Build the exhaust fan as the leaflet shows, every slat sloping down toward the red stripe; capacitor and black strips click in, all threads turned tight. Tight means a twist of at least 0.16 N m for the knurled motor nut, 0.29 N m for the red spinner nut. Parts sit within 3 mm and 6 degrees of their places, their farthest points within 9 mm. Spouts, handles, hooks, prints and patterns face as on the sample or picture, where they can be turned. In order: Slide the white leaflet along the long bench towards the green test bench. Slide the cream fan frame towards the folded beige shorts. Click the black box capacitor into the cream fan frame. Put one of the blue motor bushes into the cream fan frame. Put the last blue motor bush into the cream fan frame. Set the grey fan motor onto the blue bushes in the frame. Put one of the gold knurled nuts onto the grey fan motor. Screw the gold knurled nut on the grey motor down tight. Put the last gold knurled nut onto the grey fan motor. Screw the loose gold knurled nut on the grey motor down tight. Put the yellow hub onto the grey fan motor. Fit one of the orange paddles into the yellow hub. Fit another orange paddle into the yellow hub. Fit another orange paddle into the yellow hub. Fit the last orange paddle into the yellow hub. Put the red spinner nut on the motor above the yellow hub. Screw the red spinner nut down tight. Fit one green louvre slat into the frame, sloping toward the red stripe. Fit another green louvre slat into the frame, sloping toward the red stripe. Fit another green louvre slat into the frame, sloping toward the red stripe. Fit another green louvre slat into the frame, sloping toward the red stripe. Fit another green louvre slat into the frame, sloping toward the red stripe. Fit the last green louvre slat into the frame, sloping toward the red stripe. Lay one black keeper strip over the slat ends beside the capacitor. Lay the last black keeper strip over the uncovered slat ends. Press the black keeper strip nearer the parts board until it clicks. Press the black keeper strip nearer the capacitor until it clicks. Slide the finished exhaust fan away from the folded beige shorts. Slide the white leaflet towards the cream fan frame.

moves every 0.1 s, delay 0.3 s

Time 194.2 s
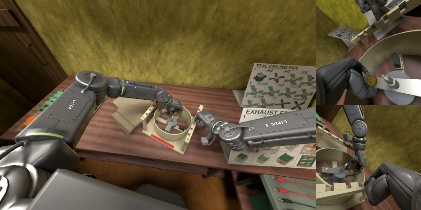C549 R546620324491594534476465590000t518537568i514543605m505537563r491534555l481532550e606533270 L527641353503600503402503482020t512484604i513438605m506464561r492466552l482467547e442565323 E514549

Ri499507501 L501500503502447498500t500495500i500506500r500500502l500500501
Ri499507501 L501499505502461498500
Ri499507501 Lt500495500i500501500
Ri499507501 L499500502t500496500
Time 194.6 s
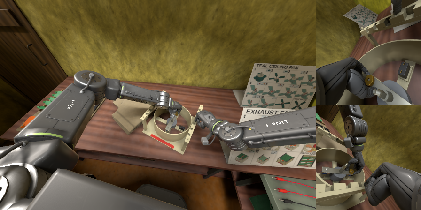C549 R546619324491594534476465590000t518537568i514543605m505537563r491534555l481532550e606533270 L526641351502600502423502436019t513483604i513438606m506464562r492466554l482467549e440565323 E514549

Ri499507501 Lt500501500i500501500
Ri499507501 Lt501484495i502519494m500500499r500500499
Ri499507501 Lt504468486i506535484m500500497r500500498l500500498
Lt506457474i509543471r500500497
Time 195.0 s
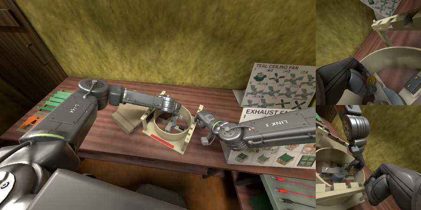C549 R546619324491594534476465590000t518537568i514543605m505537563r491534555l481532550e606533270 L527641353503600504442505419014t513479605i513441606m506464562r492466555l482468550e441571322 E514549

Ri499507501 L500500500500501500500i509541473m500500497l501500498
Ri499507501 L500500500500510500500t505463480i508537478m500500497r499500498l501499498
L500500501500521500500t503471487i506532485r499500498
Ri499506501 L500500501500530500500t502475489i505529487m500500497r500500498l500500498
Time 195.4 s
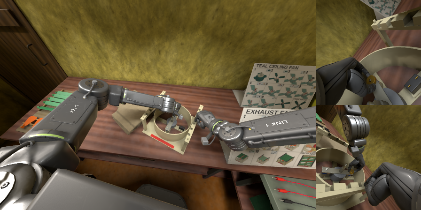C549 R546619324491594534476465590000t518537568i514543605m505537563r491534555l481532550e606533270 L527641352503600504442505419008t513475604i513445605m506464559r492466553l482468548e441572322 E514549

L500500500500535500500t501481493i504523492r500500498l500500498e500478504
L500501499500536500500m500500497r500500498
L499500500500536499500r500499498l500500498e511472505
Ri499507501 L499500502500535499500m500499498r500499498l500499498e506490502
